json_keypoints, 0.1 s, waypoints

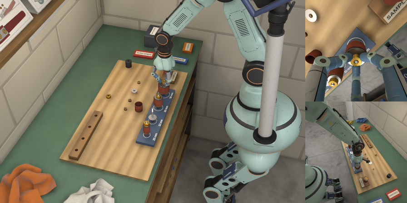R 375 -19 111, -1 0 -100, -99 -15 1, 18, tips 0 -17 145, 14 9 146, -15 9 145. Base. Camera 49 1290 1268, 20 -69 -69, -96 -28 0
{"arm": {"points": [376.1, -19.3, 231.3, 394.1, -16.2, 111.2, 356.3, -22.0, 111.5], "thumb": [0.0, -16.9, 145.1], "index": [14.3, 8.6, 145.7], "middle": [-15.3, 9.0, 145.1]}, "base": [0.0, 0.0, 0.000]}

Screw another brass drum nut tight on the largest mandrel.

{"arm": {"points": [376.3, -19.3, 233.4, 395.6, -15.8, 113.3, 355.4, -22.2, 113.6], "thumb": [0.0, -19.1, 145.2], "index": [16.1, 9.7, 145.9], "middle": [-17.5, 9.6, 145.4]}, "base": [-0.3, 0.2, 0.000]}
